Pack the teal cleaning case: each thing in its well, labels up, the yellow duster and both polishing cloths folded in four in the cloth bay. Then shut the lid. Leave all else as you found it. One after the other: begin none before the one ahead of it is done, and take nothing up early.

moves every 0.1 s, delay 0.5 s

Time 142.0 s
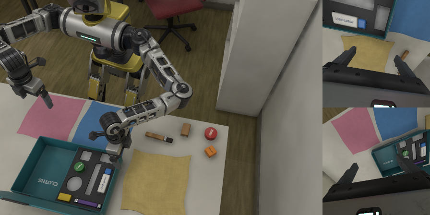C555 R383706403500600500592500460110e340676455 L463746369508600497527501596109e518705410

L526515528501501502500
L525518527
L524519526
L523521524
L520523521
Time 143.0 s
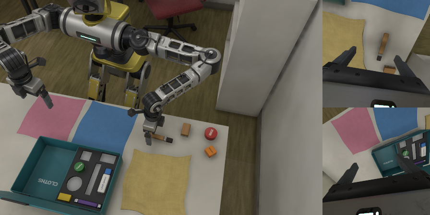C555 R383706403500600500592500460110e340676455 L492759400500600499530501595109e548693447

hold
L500500500
L500500500
L500501500500500500495
L500504500
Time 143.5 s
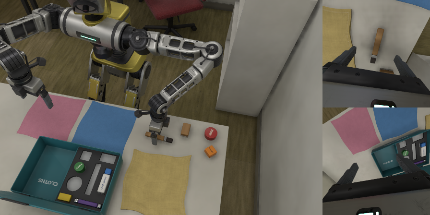C555 R383706403500600500592500460110e340676455 L496768404500600500530501595109e549692448

L500508500500500500495
L500512500
L500514500500500500495
L500514500
L500513499500500500495
L500512500
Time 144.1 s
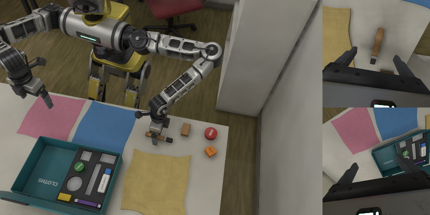C555 R383706403500600500592500460110e340676455 L496770404500600500530501595099e548692448

L500509500500500500495
hold
L500501500500500500495
hold
L500500500500500500495
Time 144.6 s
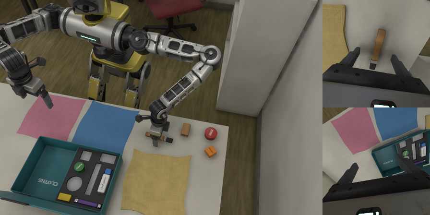C555 R383706403500600500592500460110e340676455 L496777404500600500531500595089e548694446

hold
L500500500500500500495
hold
L500500500500500500495
hold
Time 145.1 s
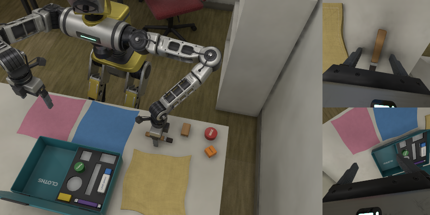C555 R383706403500600500592500460110e340676455 L496779404500600500531500595074e547695445

L500500500500500500495
hold
L500500500500500500495
hold
L500500500500500500495
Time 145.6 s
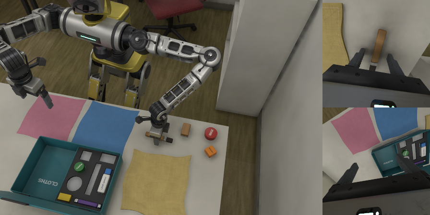C555 R383706403500600500592500460110e340676455 L496779404500600500531500595064e547695445

hold
L500500500500500500495
hold
L500500500500500500495
hold
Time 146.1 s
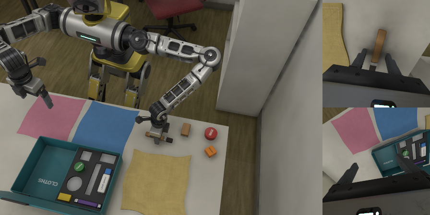C555 R383706403500600500592500460110e340676455 L496779404500600500531500595049e547695445

L500500500500500500495
hold
L500500500500500500495
hold
L500500500500500500495
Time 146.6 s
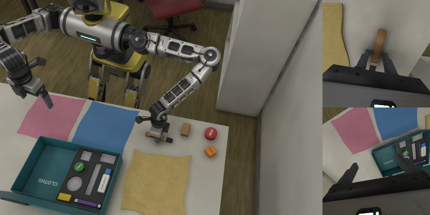C555 R383706403500600500592500460110e340676455 L496779404500600500531500595039e547695445

hold
L500500500500500500495
hold
L500500500500500500495
hold
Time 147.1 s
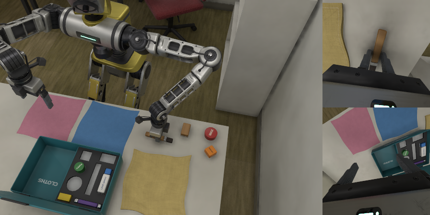C555 R383706403500600500592500460110e340676455 L496779404500600500531500595024e547695445

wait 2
L500495500
L500489500
L500481500
L499475499
L495469497500502500500
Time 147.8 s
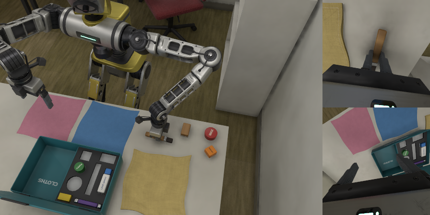C555 R383706403500600500592500460110e340676455 L496779404500600500531500595019e547695445

L492466493501505499500
L488465490501509499500
L483467486500511500500
L480471484500513500500
L478476482500514500500
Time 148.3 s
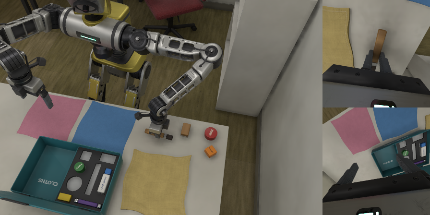C555 R383706403500600500592500460110e340676455 L495768403500600499531501595019e548692447

L476484481500515500500
L475491480500516500500
L476497480500516500500
L476500480500516500500e479508473
L476501480500516500500e477508474
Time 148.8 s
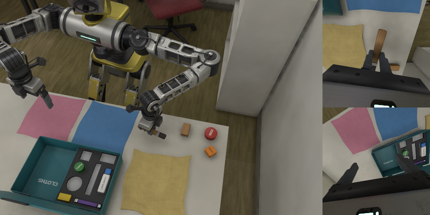C555 R383706403500600500592500460110e340676455 L486751396500600500550500586019e544698438

L475500480499516500500
L476501481500515500500
L476501480500515500500
L476501481500516500500
L476501481499516501500
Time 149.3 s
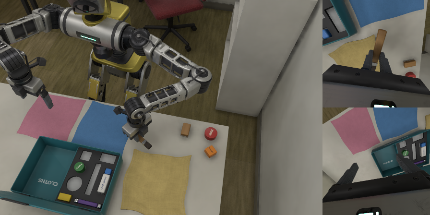C555 R383706403500600500592500460110e341677455 L473749385500600501574499568019e533704423

L476500480499516501500
L476501480500516500500
L475501481500516500500
L476500480499515500500
L476500480499515500500
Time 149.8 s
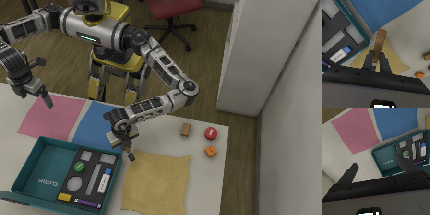C555 R383706403500600500592500460110e341677455 L461749376500600501589499546019e523707413

L476501480500516500500
L476501481500516500500
L476500481499515500500
L476500481499515501500e471492492
L477502482500515500500
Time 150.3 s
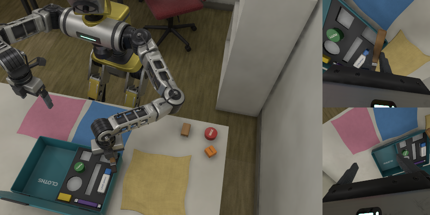C555 R383706403500600500592500460110e341677455 L448750365500600501598500519019e508709405

L481506484500513500500
L485512487499510500500
L490516492499506501500
L495519496500503500500
L498517498
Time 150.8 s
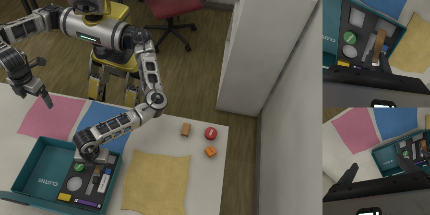C555 R383706403500600500592500460110e341676455 L434750354500600501599500488019e489706399

L500512500
L500506500
hold
hold
hold
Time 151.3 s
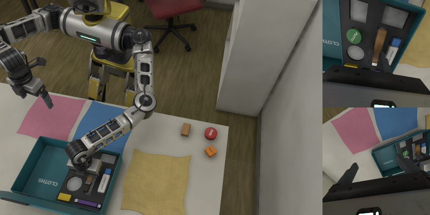C555 R383706403500600500592500460110e341677455 L430758350501600501597500477019e482709399

L500503501499501501500
L500506502
L500508502
L500507501
L500507500
L500506500
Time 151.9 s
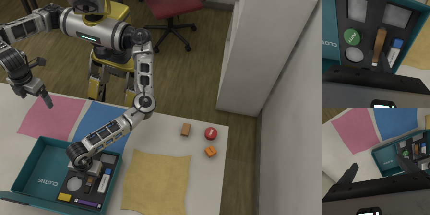C555 R383706403500600500592500460110e341677455 L430760350500600500597500477019e482710399

hold
L500501500
hold
hold
L500500500500500500514
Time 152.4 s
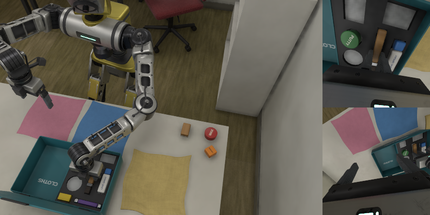C555 R383706403500600500592500460110e341677455 L430764350500600500597500476019e483711400

L500500500500500500513
hold
hold
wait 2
L500495500
L500488500
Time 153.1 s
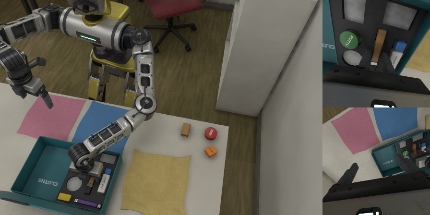C555 R383706403500600500592500460110e341677455 L430764350500600500597500476032e483712400

L500480500
L500475500
L502468501
L505465502
L515470507499499500500
L526479512e531493503
L534490514499498500500e540497507
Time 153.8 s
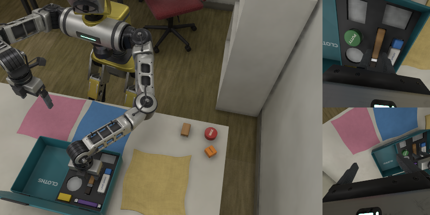C555 R383706403500600500592500460110e341677455 L430758351500600500597500476032e483710399

L536497516499498500500
L537500517499498500500
L538500517499497500500
L537500516498497500500
L537501516498498500500
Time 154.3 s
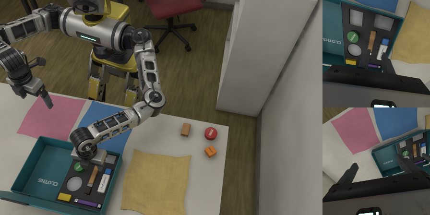C555 R383706403500600500592500460110e341677455 L440744355499600498598500478032e495704400

L537501516499498500500
L537500516499498500500
L537501516499498500500
L537502517499497500500
L537503517499497500500
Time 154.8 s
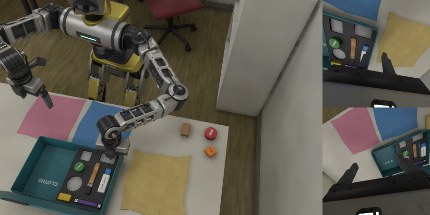C555 R383706403500600500592500460110e340676455 L457744363499600494598500482032e512705407

L537503516499498500500
L537505516499498500500
L537506516498498500500
L537506516498498500500
L537507516499497500500
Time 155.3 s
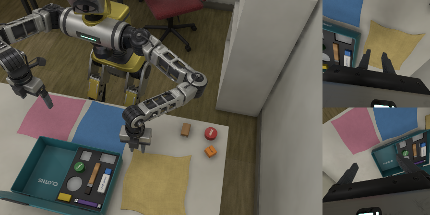C555 R383706403500600500592500460110e340676455 L479745372499600491599499487032e534702423

L537507516499497500500
L537507516498498500500e514487538
L536506516498498501500
L536506516499498501500
L537507517499498500500
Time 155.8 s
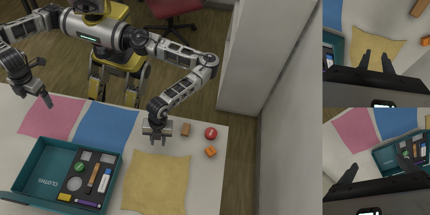C555 R383706403500600500592500460110e340676455 L499748381500599488600499491032e546695442

L537507516498497500500
L537507516
L537507516499498500500
L537507516498497500500
L536506516
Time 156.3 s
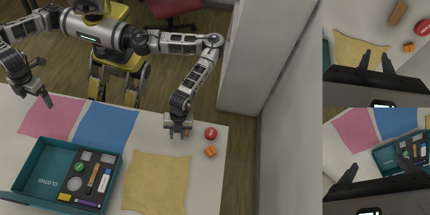C555 R383706403500600500592500460110e340677455 L516751389499599486600500495032e551690458

L537506516498498499500
L537507516498497500500e498501523
L534510516
L530514514499498500500
L521518509
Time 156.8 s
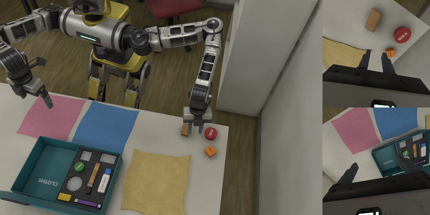C555 R383706403500600500592500460110e341677455 L538755398500598482600500499032e552683477

L512520505
L505518502
L501512500
L500506500
hold
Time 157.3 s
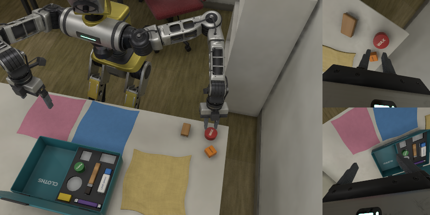C555 R383706403500600500592500460110e341677455 L554761406500598480600500503032e551684485

hold
hold
L500502500499499500540
L500504500499499500540
L500505500500500500528
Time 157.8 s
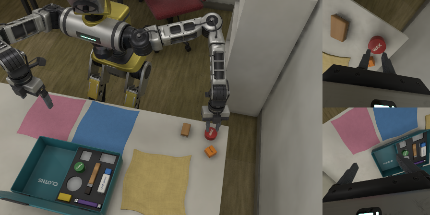C555 R383706403500600500592500460110e341677455 L556767406500598480600500503032e551685484

L499505500
L500505501
L500505501500499500500
L500505500
L499507500
L500510500
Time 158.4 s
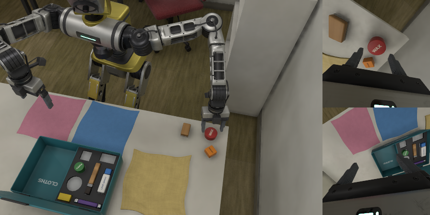C555 R383706403500600500592500460110e341677455 L555769406501598479600500503074e551685483

L500513500
L500513500
L500510500
L500505500
L500502500
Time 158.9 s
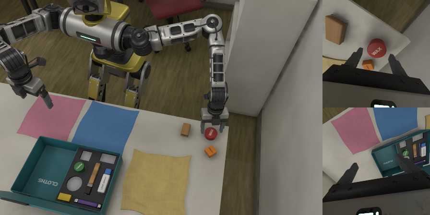C555 R383706403500600500592500460110e341677455 L555772406501598479600500504074e551686482

hold
hold
L500500500500500499495
hold
L500500500500500500495
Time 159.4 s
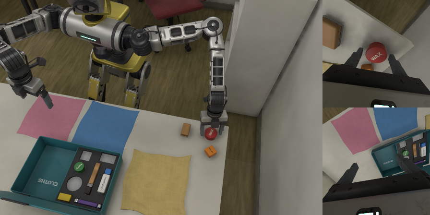C555 R383706403500600500592500460110e341677455 L555777406501598479600500504074e552687480

hold
L500500500500500500495
hold
L500500500500500500495
hold
L500500500500500500495
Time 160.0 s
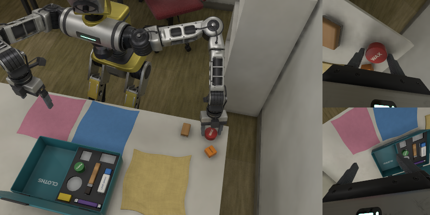C555 R383706403500600500592500460110e341677455 L555777406501598479600499504066e552686480

hold
hold
hold
L500494500
L500488500e499499508
L499481500e499500510
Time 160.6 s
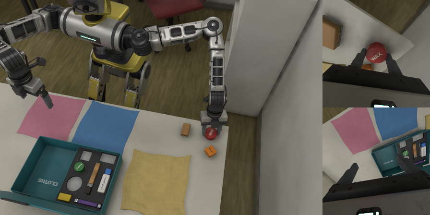C555 R383706403500600500592500460110e341677455 L555777406501598479600499504056e552686480

L497476499e498496510
L490474496
L480476492500501500500
L471481487500502500500
L466488485500502500500
L464491484500502500500
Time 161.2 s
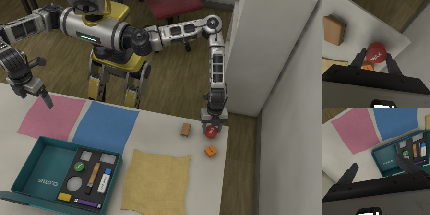C555 R383706403500600500592500460110e341677455 L555770406501598479600499504056e551686483

L463492484500502500500
L463492484500502501500
L463491485500502501500
L463491485500502500500
L463491484499502500500e500510474
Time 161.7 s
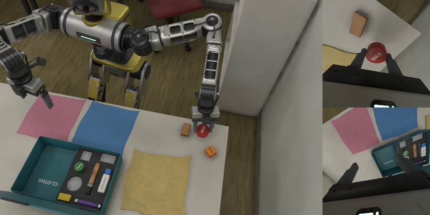C555 R383706403500600500592500460110e341677455 L542761401501598479600499502056e551684481

L464491484499502500500e499514472
L464491484500502501500
L463491484500502501500
L463492485500502500500
L463491485500502500500
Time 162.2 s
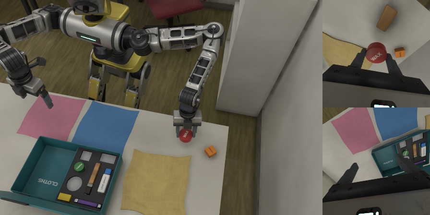C555 R383706403500600500592500460110e341677455 L520756392500598479600499498056e552687466

L464491484500502500500
L464492484500502500500
L463492484500502500500
L463493485499502500500
L463494484499502500500
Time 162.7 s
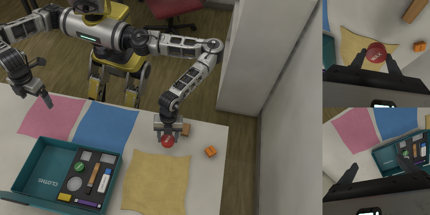C555 R383706403500600500592500460110e340676455 L501751383499598479600500495056e549693449

L463496484500502500500
L463498484500502500500
L462499484500502500500
L462500484499502500500
L463500484500502500500
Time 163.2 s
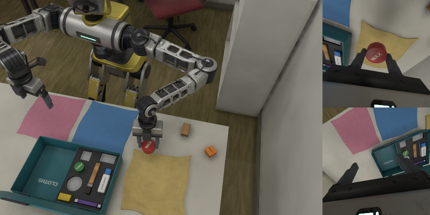C555 R383706403500600500592500460110e341676455 L483748376499598479600500492056e542699434

L463500484500502500500
L463500484500502501500e469501479
L462501484499502501500
L463500485499502500500
L463500485500502500500
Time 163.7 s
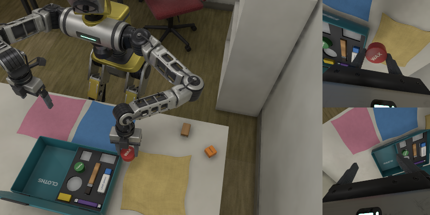C555 R383706403500600500592500460110e341676455 L461747366498598479599499488056e524705414

L463500484500502500500
L462500484499502500500
L462500484499502500500
L463500484499502500500
L464501485500502501500
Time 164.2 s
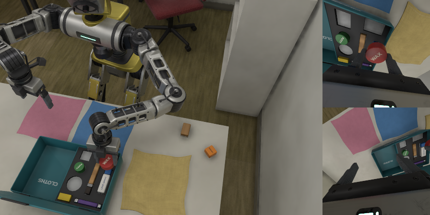C555 R383706403500600500592500460110e341677455 L442747358497598479599500484056e505706404

L465502486500502501500
L471506488499502500500
L478511490
L487516494
L493518497
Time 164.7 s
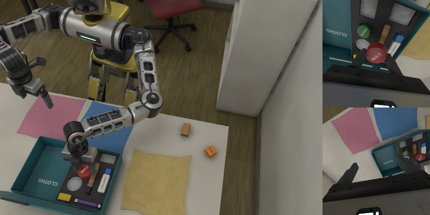C555 R383706403500600500592500460110e341677455 L422748350496598479598500481056e484705399

L498516499
L499512500
L500506500
hold
hold
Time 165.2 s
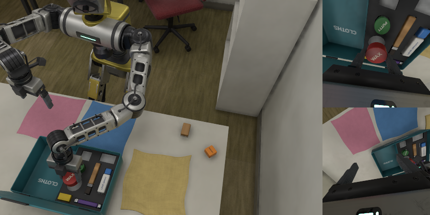C555 R383706403500600500592500460110e341677455 L412754345496598479598499479056e472707399

L500503500501501500500
L500506500
L500508500
L501508500
L501507500
L500507500
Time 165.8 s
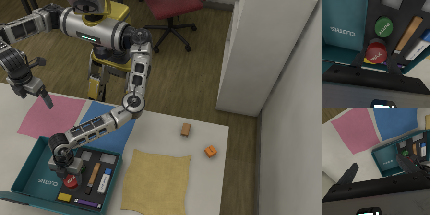C555 R383706403500600500592500460110e341677455 L411757345496598479598499479056e472709399

L500507500e499499499
L500506500
hold
hold
hold
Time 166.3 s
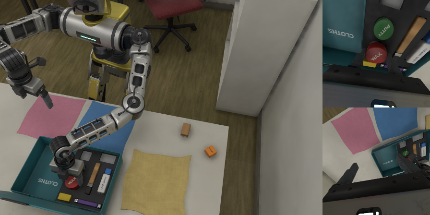C555 R383706403500600500592500460110e341677455 L411761345496598480598500478056e472711400

L500500500500500500514
L500500500500500500510
hold
hold
hold
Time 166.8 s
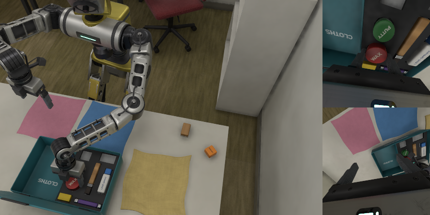C555 R383706403500600500592500460110e341677455 L412763345496598480598500478056e472711400

hold
L500495500
L500489500
L500481500
L500475500
L502469501
L507466502501499500500
